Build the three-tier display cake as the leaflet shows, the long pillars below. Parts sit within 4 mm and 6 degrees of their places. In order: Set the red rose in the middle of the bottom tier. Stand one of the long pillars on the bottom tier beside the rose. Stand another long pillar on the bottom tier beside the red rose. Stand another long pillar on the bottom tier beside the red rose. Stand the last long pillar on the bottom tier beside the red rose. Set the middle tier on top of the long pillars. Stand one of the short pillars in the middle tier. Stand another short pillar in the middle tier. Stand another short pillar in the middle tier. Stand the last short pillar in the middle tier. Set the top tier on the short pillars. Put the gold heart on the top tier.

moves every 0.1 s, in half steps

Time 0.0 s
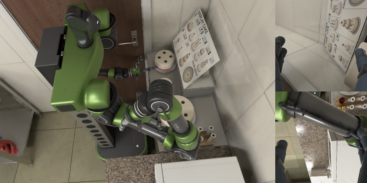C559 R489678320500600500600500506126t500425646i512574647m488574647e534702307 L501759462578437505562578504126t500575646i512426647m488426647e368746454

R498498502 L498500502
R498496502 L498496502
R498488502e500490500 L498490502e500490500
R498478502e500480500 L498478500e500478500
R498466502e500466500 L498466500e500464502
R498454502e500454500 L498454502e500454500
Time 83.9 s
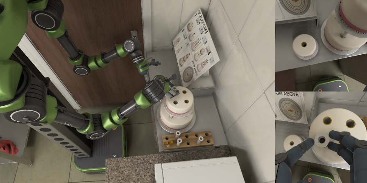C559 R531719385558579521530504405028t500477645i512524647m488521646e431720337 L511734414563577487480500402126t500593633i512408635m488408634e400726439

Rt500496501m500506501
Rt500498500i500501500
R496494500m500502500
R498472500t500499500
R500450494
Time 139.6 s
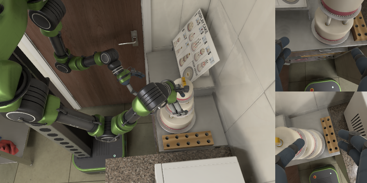C559 R533687344556583497489503401063t500460646i512539647m488539647e449711329 L487730399570571492488500401116t500567645i512434647m488434647e374724444

R475526369495500488500
R476524373495502488500
R480520385495502490500
R483514405494500492500
R487508433
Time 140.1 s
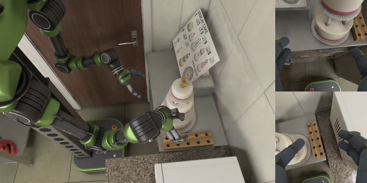C559 R529691320563577494489501401063t500460646i512539647m488539647e440716318 L487730399570571492488500401116t500567645i512434647m488434647e374724444

R490504463498500498500
hold
hold
hold
hold
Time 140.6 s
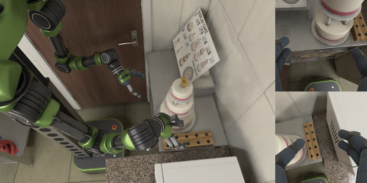C559 R529692315564577493489500401063t500460646i512539647m488539647e439716316 L487730399570571492488500401116t500567645i512434647m488434647e374724444

hold
R498498502
hold
hold
hold
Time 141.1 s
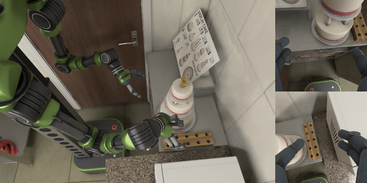C559 R529692315564577493489500401063t500460646i512539647m488539647e439716317 L487730399570571492488500401116t500567645i512434647m488434647e374724444

R498498502
done
